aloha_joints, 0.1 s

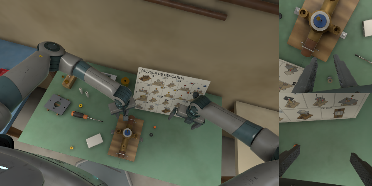R joints 86 53 -119 107 77 -60 58, 534 -337 149, 0 0 -100, 0 -100 0, 128. L joints 68 15 -103 107 64 -80 -40, 451 -8 120, -1 0 -100, -68 73 1, 42. Torso joints 925. Base. Camera 165 -131 1037, 45 8 -89, 36 -93 10
[1.185, 0.270, -1.792, 1.876, 1.115, -1.391, -0.698, 0.33, 1.501, 0.921, -2.081, 1.862, 1.342, -1.046, 1.014, 1.00, 0.925, 0.000, 0.000, 0.000]

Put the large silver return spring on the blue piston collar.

[1.163, 0.346, -1.809, 1.751, 1.107, -1.293, -0.869, 0.33, 1.501, 0.922, -2.081, 1.861, 1.342, -1.046, 1.013, 1.00, 0.925, 0.000, 0.000, 0.000]
